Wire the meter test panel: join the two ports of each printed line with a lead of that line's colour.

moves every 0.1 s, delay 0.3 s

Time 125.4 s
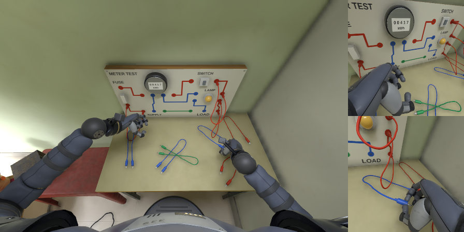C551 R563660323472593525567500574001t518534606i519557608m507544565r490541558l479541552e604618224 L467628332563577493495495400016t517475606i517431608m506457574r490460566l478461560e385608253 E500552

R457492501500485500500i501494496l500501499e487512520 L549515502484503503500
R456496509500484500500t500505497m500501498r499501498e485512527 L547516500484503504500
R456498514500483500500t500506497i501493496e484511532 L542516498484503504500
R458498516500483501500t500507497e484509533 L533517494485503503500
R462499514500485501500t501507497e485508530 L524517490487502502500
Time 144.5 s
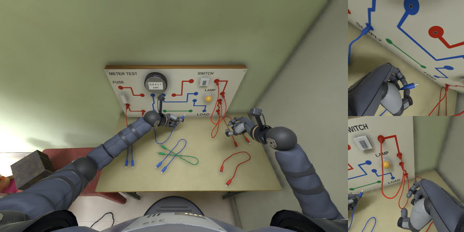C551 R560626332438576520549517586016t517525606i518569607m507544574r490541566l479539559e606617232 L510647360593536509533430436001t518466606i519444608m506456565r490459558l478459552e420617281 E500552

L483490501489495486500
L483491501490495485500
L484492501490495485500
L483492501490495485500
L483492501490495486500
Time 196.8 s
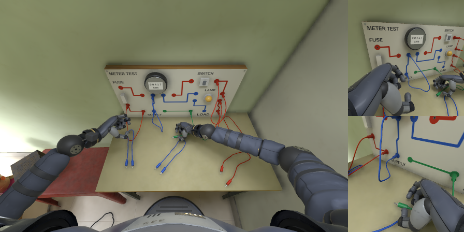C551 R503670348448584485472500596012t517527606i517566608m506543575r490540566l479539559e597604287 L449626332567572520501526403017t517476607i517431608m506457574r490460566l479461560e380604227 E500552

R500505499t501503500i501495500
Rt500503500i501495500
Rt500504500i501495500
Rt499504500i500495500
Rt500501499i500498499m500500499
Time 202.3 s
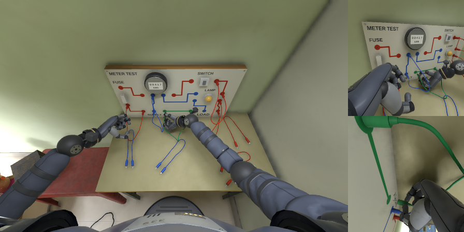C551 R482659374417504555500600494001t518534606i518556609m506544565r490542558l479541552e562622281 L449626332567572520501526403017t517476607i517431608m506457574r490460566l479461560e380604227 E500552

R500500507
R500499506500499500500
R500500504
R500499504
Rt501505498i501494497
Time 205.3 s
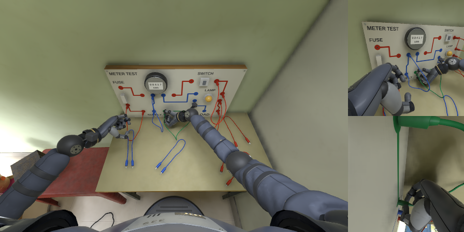C551 R482659381414504550500600492001t516534607i519555608m506545563r490543556l478542551e558617288 L449626332567572520501526403017t517476607i517431608m506457574r490460566l479461560e380604227 E500552

Rt500494498i498512499m500500508r500496507l501497508
Rt500491501i498513500m500499509r500498508l501498507
Rt500492501m500500505l500499506
Rt500496501i499503500m500499504l501500504
Rr500500502
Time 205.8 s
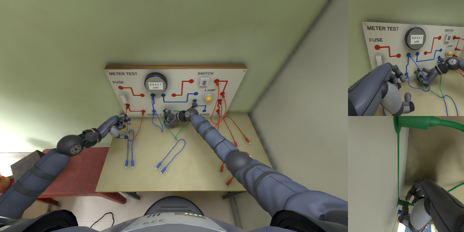C551 R482659381414504550500600492009t517530605i518564607m506544569r490540561l479539556e558617288 L449626332567572520501526403017t517476607i517431608m506457574r490460566l479461560e380604227 E500552

R500500499m500500501r500500501
R502500498l500501501
R504500497
R508500494l500501500
R512499491
R513493487l500500499
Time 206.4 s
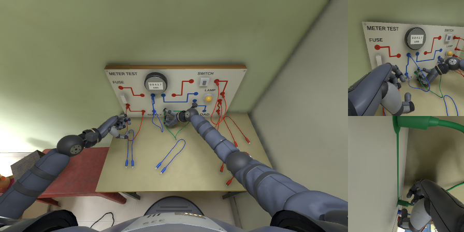C551 R482659381414504550500600492017t517525607i517569608m506543574r490540566l479539561e559617288 L449626332567572520501526403017t517476607i517431608m506457574r490460566l479461560e380604227 E500552

R513484484l500500499
R512476479e527505486
R511471476501499500500l500500499
R508474474503497499500
R505480473505494497500
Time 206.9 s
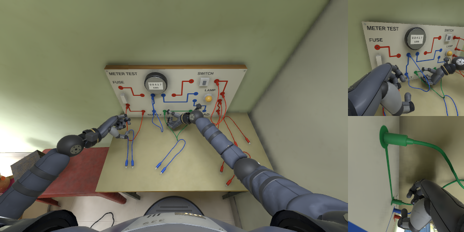C551 R488656375414504550501600492017t517525607i517569608m506543574r490540566l479539561e566620282 L449626332567572519501526403017t517476607i517431608m506457574r490460566l479461560e380604227 E500552

R502488473508491495500
R500494473510488495500
R499497472511487494500
R499497472512486494500
R499498471512486494500
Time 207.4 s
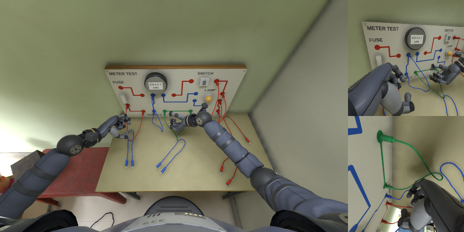C551 R492644361410505544506600500017t517525607i517569608m506543574r490540566l479539560e579622275 L449626332567572520501526403017t517476607i517431608m506457574r490460566l479461560e380604227 E500552

R499497472512487494500e518495493
R498497472512487494500
R498497472512487493500
R498497472511487493500
R499497472511487494500
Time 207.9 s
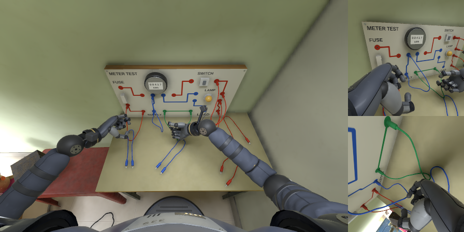C551 R491642345403509522514596524017t517525607i517569608m506543574r490540566l479539560e588621269 L449626332567572520501526403017t517476607i517431608m506457574r490460566l479461560e380604227 E500552

R499497472512486494500
R499497472512486494500
R498497472511487494500
R498497472511487493500
R498497472512487493500
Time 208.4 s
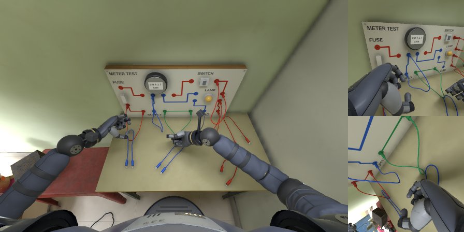C551 R490641328402519500516586549017t517525607i517569608m506543574r490540566l479539560e596618266 L449626332567572520501526403017t517476607i517431608m506457574r490460566l479461560e380604227 E500552

R498498473512487494500e510493500
R498500477511487494500e509493502
R498503482512487495500
R499508488512487495500
R498512493512486495500
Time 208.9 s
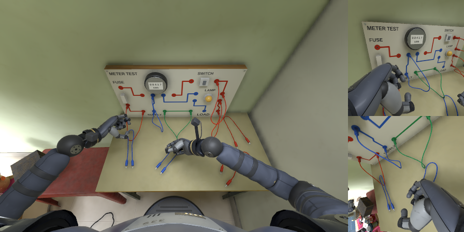C551 R490640314406531483512572568017t517525607i517569608m506543574r490540566l479539560e601616264 L449626332567572520501526403017t517476607i517431608m506457574r490460566l479461560e380604227 E500552

R498513497512486496500
R498514497512487496500
R498514497513487496500
R498514496513487496500
R498512496512487496500
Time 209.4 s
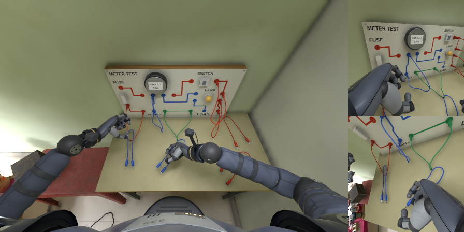C551 R489645306417546468497553585017t517525607i517569608m506543574r490540566l479539560e603613266 L449626332567572520501526403017t517476607i517431608m506457574r490460566l479461560e380604227 E500552

R498510497512487496500
R498507497513487496500
R498504497513487496500
R498502497512487496500
R498502497512487496500
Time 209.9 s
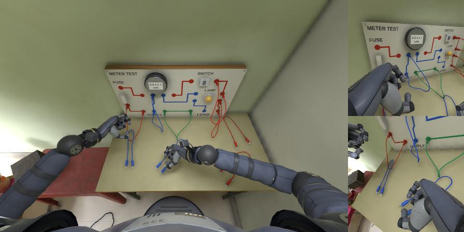C551 R488652304429559462480534592017t517525607i517569608m506543574r490540566l479539560e603612270 L449626332567572520501526403017t517476607i517431608m506457574r490460566l479461560e380604227 E500552

R498507497512487496500
R497513497512487496500
R497521496512487496500e495498510
R498526495511488496500
R499522497508491497500
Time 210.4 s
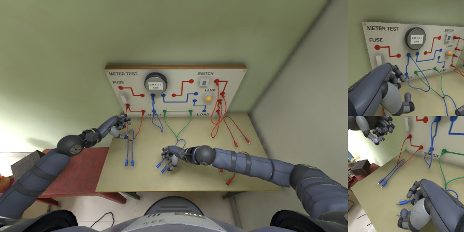C551 R488655302443573462459514590017t517525607i517569608m506543574r490540566l479539560e602609275 L449626332567572520501526403017t517476607i517431608m506457574r490460566l479461560e380604227 E500552

R499515498505495498500
R499507499503498499500
R500502499
hold
hold
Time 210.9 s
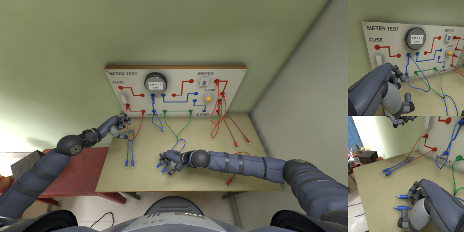C551 R487667300456584467441501581017t517525607i517569608m506543574r490540566l479539560e599609278 L449626332567572520501526403017t517476607i517431608m506457574r490460566l479461560e380604227 E500552

R501504499t501504500i501496500
R501508498t501505500i501495500
R501513498500501501500
R501515499i500495500
R500513500500501500500i500495500
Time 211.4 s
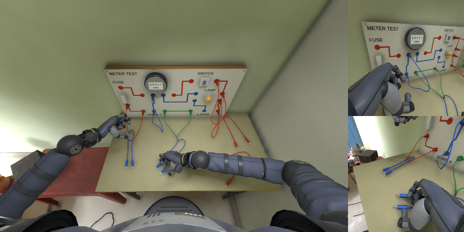C551 R487668300456584468441500580017t517525607i517569608m506543574r490540566l479539560e599610278 L449626332567572520501526403017t517476607i517431608m506457574r490460566l479461560e380604227 E500552

R499509501t500502500i500495500
R499504501t500503500i501495500
R500503500t500504500i501495500
Rt500504500i500501500
Rt500500499i500499499
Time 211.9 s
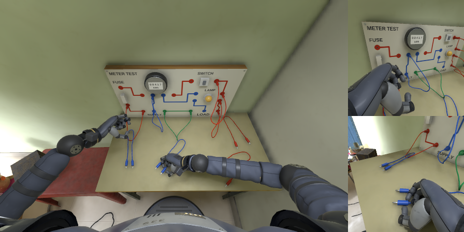C551 R487674300456584468442500581008t518530607i518561608m506543574r490540566l479539560e598612275 L449626332567572520501526403017t517476607i517431608m506457574r490460566l479461560e380604227 E500552

Rt500503498i500495498m500500498r500500499l500500499
Rt500506497i501492497m500500497r500500497l500500497
Rt501507496i502492496m500500497l501500497
Rt501508496i502492496m500500497r500500497
Rm500500497r500500497l501501498
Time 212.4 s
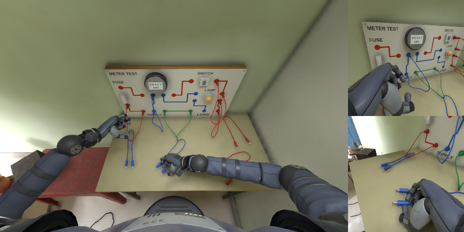C551 R487675300456584469442499581003t518533607i518559608m506543574r490540566l479539559e597613275 L449626332567572520501526403017t517476607i517431608m506457574r490460566l479461560e380604228 E500552

Rm500500497l500500498
Rm500500497r500500497l500500498
Rm500500497r500500497l500500498
R501500498
R501496499499501500500t500508496m500500497r500501497l500501498
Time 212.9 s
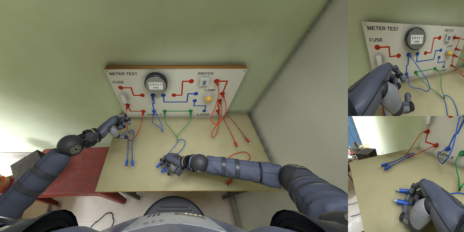C551 R487675300456584469441499581001t518534606i520556607m506544569r490540561l479540555e597612276 L449626332567572520501526403017t517476607i517431608m506457574r490460566l479461560e380604227 E500552

R501488500499504500500
R500480503500507501500
R500474504500510500500m500501498r499501499l500501498
R501471507501514500500
R502474511501517500500e498509484
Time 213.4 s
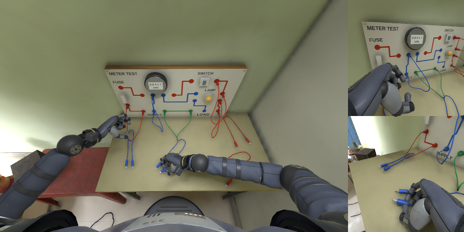C551 R487672300455584469443500582001t518534606i520556607m506544564r491541557l479541553e598613274 L449626332567572520501526403017t517476607i517431608m506457574r490460566l479461560e380604227 E500552

R503479515501518499500m500501500r500502499e494510486
R503481517502519499500e490513485
R502483516502519500500
R502484516502519500500
R503484517501519499500
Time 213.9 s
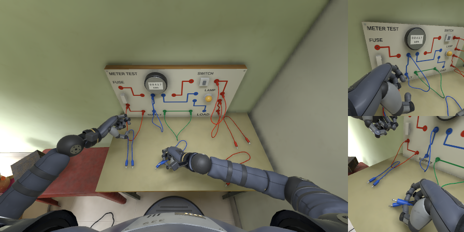C551 R488659306449585483467499594001t518534606i520556607m506545563r490542556l478542551e598617266 L449626332567572520501526403017t517476607i517431608m506457574r490460566l479461560e380604227 E500552

R505485518501519499500
R506488519502520500500
R509491520502520500500e481509496
R511492521501519499500
R512492522501519499500
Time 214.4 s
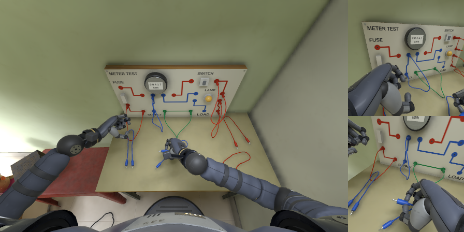C551 R489651315447585502499497600001t518534606i520556607m506545563r490543556l478542551e589624260 L449626332567572520501526403017t517476607i517431608m506457574r490460566l479461560e380604227 E500552

R512493522502519499500
R512493521502519499500
R512493521502520499500e478504505
R512493521501520499500
R514495521501519500500
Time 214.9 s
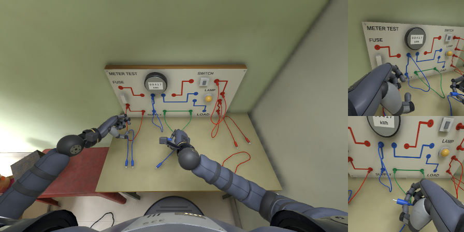C551 R495646327453585523535494593001t518534606i520556607m506545563r490543556l478542551e579628258 L449626332567572520501526403017t517476607i517431608m506457574r490460566l479461560e380604227 E500552

R517499518502519500500
R521501516502519499500
R523503515501519499500
R524505515501520499500e489500505
R524505515502520499500e490499507
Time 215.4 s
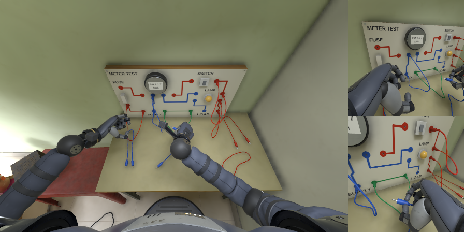C551 R504643340467584542569491572001t518534606i520556607m506545563r490543556l478542551e568630260 L449626332567572520501526403017t517476607i517431608m506457574r490460566l479461560e380604227 E500552

R524505515502519499500
R524505514501519500500
R525506515501519500500
R527509516501518499500
R531514518501516499500
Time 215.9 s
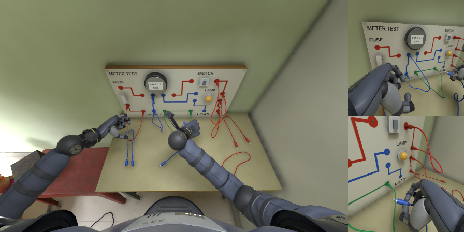C551 R518645349486583554590489542001t518534606i520556607m506545563r490543556l478542551e561630263 L449626332567572520501526403017t517476607i517431608m506457574r490460566l479461560e380604227 E500552

R535519520501514500500e503496510
R537522522501512500500e506495512
R534521523501511499500e503494514
R527516525501509500500
R518511527500506500500
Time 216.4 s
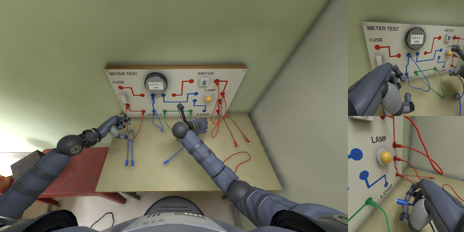C551 R532650357502582557598488514001t518534606i520556607m506545563r490543556l478542551e558629267 L449626332567572520501526403017t517476607i517431608m506457574r490460566l479461560e381604227 E500552

R511507525500504500500
R506504518
R504502510500501500500
R501500504
hold
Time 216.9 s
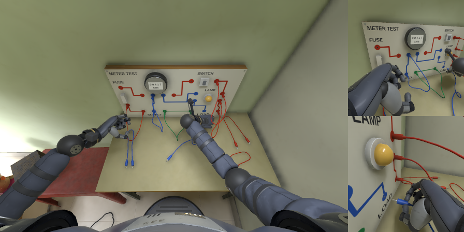C551 R547660372512582556599487496001t518534606i520556607m506545563r490543556l478542551e556624277 L449626332567572520501526403017t517476607i517431608m506457574r490460566l479461560e380604227 E500552

R500500500
hold
hold
hold
hold
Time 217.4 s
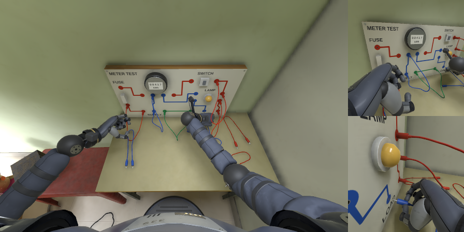C551 R548660375513582556599487496001t518534606i520556607m506545563r490543556l478542551e556623279 L449626332567572520501526403017t517476607i517431608m506457574r490460566l479461560e380604227 E500552

hold
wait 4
R500502500499503500500
R501504501497506500500
R500504504497506500500
R500503506497505500500
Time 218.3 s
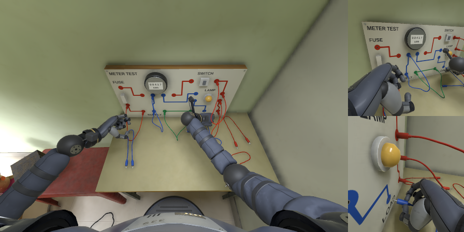C551 R548660375513582556599487495001t518534606i520556607m506545563r490543556l478542551e556623279 L449626332567572520501526403017t517476607i517431608m506457574r490460566l479461560e380604227 E500552

R500502507
R500499507e501493510
R500498505e505494509
R500496504e504495507
R500496504e502497505
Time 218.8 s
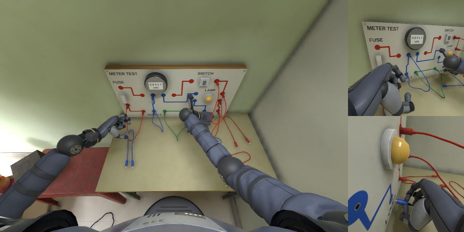C551 R549662378518584551598487487001t518534606i520556607m506545563r490543556l478542551e551620284 L449626332567572520501526403017t517476607i517431608m506457574r490460566l479461560e380604227 E500552

hold
R499498503
hold
hold
hold
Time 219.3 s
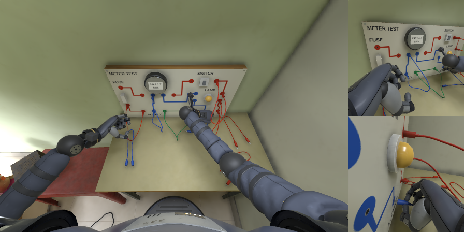C551 R549661379518584551598487487001t517534606i520556607m506545563r490543556l478542551e552618288 L449626332567572520501526403017t517476607i517431608m506457574r490460566l479461560e380604227 E500552

Rt502512494i501488494r500500501l500500501
R500498502t503517490i502484490
R499498504i502483489
R499499506t504518490r500500499
R499499507i503483489
R500499506l500500499
